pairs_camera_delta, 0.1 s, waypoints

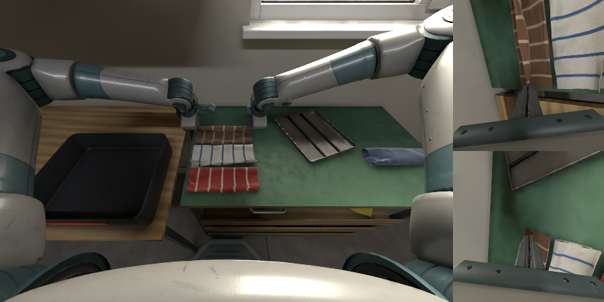R 116 -115 689, 0 19 98, 0 98 -19, 2. L -133 -115 689, 0 19 98, 0 98 -19, 3. Base. Head 0 52. Camera 552, 0 -61 -79

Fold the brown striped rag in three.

R: position x=+0 y=+48 z=+12 rotation rx=+3.5 ry=+0.1 rz=+0.0 grip=-2 | L: position x=+0 y=+49 z=+11 rotation rx=+3.2 ry=+0.0 rz=+0.0 grip=+3 | base forward=+0 left=+0 turn_left=+0.0 | head pan=+0.2 tilt=+0.0
